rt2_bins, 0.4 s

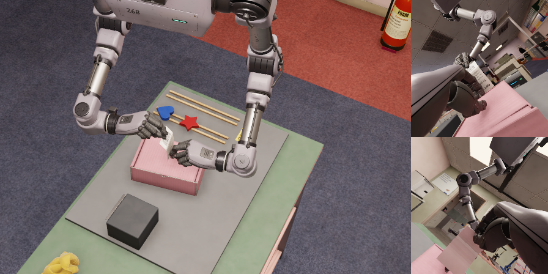R 112 20 197, -1 84 -54, -10 53 84, 0, tips 16 41 123, 21 53 125, 5 51 125, -12 43 55, -28 40 51. L 112 71 105, 0 -74 -68, 0 68 -74, 10, tips 15 -36 123, 22 -61 125, 5 -61 125, -11 -40 66, -27 -37 59. Base. Camera 1208 355 1595, -62 -11 -77, -25 97 6

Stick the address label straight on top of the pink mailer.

0 128 137 127 140 127 128 255 128 128 128 128 128 128 128 128 128 128 128 128 128 128 128 128 135 136 128 128 128 194 128 130 128 128 128 128 128 128 128 128 128 128 128 128 128 128 128 128
